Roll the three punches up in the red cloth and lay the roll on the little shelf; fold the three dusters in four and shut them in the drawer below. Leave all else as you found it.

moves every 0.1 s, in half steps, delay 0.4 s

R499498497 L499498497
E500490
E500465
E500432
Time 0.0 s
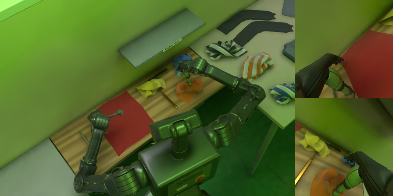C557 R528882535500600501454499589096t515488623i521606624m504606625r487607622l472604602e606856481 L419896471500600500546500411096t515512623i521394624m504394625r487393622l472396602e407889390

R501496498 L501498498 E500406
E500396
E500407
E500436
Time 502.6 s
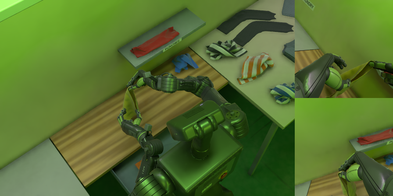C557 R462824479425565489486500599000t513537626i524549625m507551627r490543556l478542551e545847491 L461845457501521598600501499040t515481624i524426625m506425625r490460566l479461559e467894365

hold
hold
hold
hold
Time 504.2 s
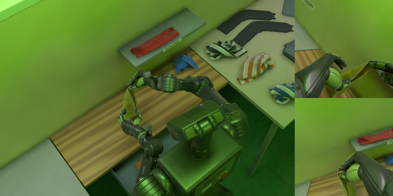C557 R462824479425565489486500599000t513537626i524549625m507551627r490543556l478542551e545848491 L461845457501521598600501499040t515481624i524426625m506425625r490460566l479461559e467894365

L504480521e467482543
L501480523e469480542
L497480521e477482537
L495482520e487486532
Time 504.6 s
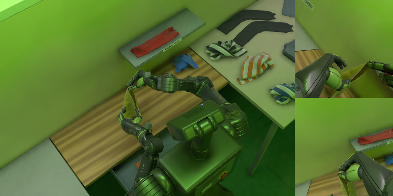C557 R462824479425565489486500599000t513537626i524549625m507551627r490543556l478542551e545848491 L461843459501521598600501499040t515481624i524426625m506425625r490460566l479461559e464892370

L494486519e492490526
L493488521e492490523
L489488524e478484522
L488492525e466478520
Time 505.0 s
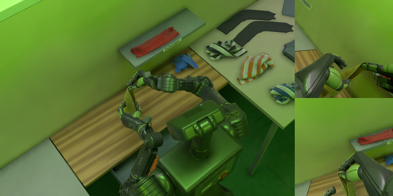C557 R462824479425565489486500599000t513537626i524549625m507551627r490543556l478542551e545848491 L461839465500521598600501499040t515481624i524426625m506425625r490460566l479461559e459889378

L487496523e470482513
L486502520e475486507
L486508517e477490501
L491516511e477494492
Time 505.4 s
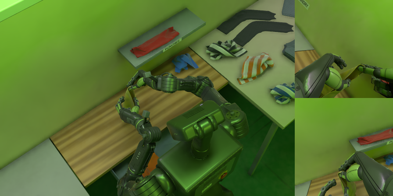C557 R463824479425565489486500599000t513537626i524549625m507551627r490543556l478542551e545847491 L458837470500521598600501499040t515481624i524426625m506425625r490460566l479461559e455885383

L496522503e482498483
L499526497e489502478
L500530496e496508475
L500528496e499508477
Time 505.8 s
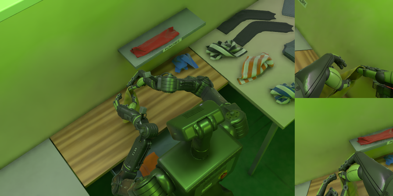C557 R463824479425565489486500599000t513537626i524549625m507551627r490543556l478542551e545848491 L456840474500521598600501499040t515481624i524426625m506425625r490460566l479461559e450883383

L501528494
L500526491e513516473
L501526489
L503526490
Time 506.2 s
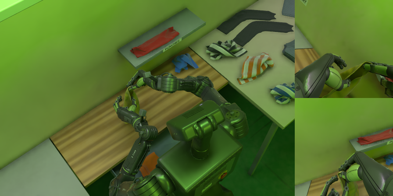C557 R462824479425565489486500599000t513537626i524549625m507551627r490543556l478542551e545848491 L455846474500521598600501499040t515481624i524426625m506425625r490460566l479461559e449884378

L503526490
L500528491
L500526491
L501526489
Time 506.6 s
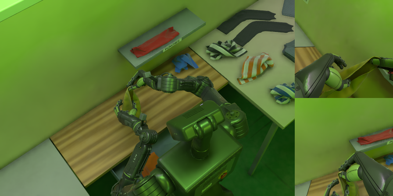C557 R463824479425565489486500599000t513537626i524549625m507551627r490543556l478542551e545848491 L456852472501521598600501499040t515481624i524426625m506425625r490460566l479461559e451887372

L501526489
L500524491e497502480
L499520493e495500484
L499516493e498500487
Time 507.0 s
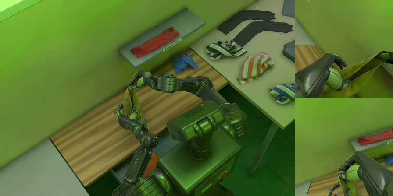C557 R462824479425565489486500599000t513537626i524549625m507551627r490543556l478542551e545848491 L456858471501521598600501499040t515481624i524426625m506425625r490460566l479461559e452889367

L501510494e500500491
L502504497e500500496
hold
hold
